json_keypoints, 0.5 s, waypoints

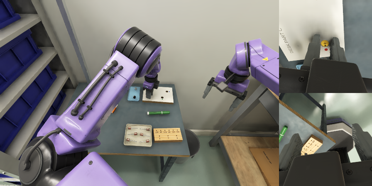R 587 30 196, 0 0 -100, 0 -100 0, 94. L 562 350 30, 0 0 -100, -97 -24 0, 22. Camera 112 52 611, 53 44 -72, 64 -77 0
{"right": {"points": [586.9, 30.3, 315.8, 586.8, 87.3, 195.8, 586.9, -26.7, 195.8]}, "left": {"points": [561.6, 350.0, 150.3, 541.5, 345.1, 30.3, 581.9, 355.2, 30.3]}}

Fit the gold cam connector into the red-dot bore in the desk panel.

{"left": {"points": [554.1, 376.5, 212.9, 510.5, 365.5, 92.8, 598.0, 387.8, 92.9]}}
